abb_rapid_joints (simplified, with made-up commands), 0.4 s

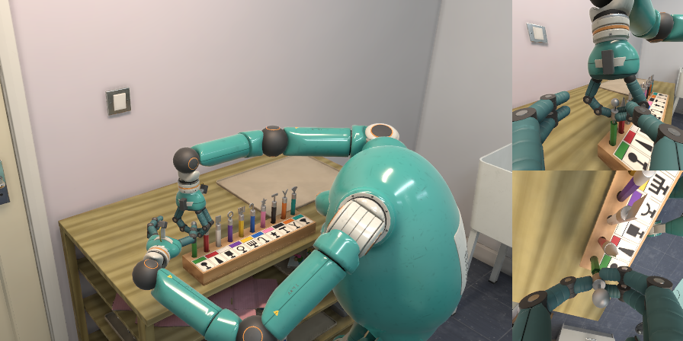R joints 107 10 -69 49 91 -94 -114, 512 114 122, -8 2 -100, -99 8 8, 7, tips 0 -13 129, 12 10 131, -12 10 130. L joints 40 45 -5 85 -53 69 -166, 536 174 181, 19 -98 -5, -98 -19 -7, 80, tips 0 49 145, 12 -48 147, -12 -48 147. Torso joints 453. Base. Camera -73 1271 977, 29 -85 -45, -94 -34 3
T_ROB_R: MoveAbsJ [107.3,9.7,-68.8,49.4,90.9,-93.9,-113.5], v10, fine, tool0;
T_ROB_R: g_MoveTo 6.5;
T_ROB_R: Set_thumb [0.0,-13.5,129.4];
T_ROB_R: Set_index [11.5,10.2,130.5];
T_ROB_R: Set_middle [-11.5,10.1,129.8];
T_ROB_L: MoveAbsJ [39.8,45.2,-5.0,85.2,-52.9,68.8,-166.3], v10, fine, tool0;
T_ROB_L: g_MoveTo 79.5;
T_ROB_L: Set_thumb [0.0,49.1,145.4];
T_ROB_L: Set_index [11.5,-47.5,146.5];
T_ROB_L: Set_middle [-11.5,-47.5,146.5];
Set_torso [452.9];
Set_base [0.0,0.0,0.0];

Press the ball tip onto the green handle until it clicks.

T_ROB_R: MoveAbsJ [106.6,9.5,-69.0,49.5,90.4,-93.3,-113.6], v20, fine, tool0;
T_ROB_R: g_MoveTo 0.0;
T_ROB_R: Set_thumb [0.0,-9.8,127.7];
T_ROB_R: Set_index [11.5,7.9,129.0];
T_ROB_R: Set_middle [-11.5,6.2,127.6];
T_ROB_L: MoveAbsJ [44.5,41.1,-9.4,83.5,-56.8,64.7,-165.2], v150, fine, tool0;
T_ROB_L: g_MoveTo 79.9;
T_ROB_L: Set_index [11.5,-47.9,146.5];
T_ROB_L: Set_middle [-11.5,-47.9,146.5];
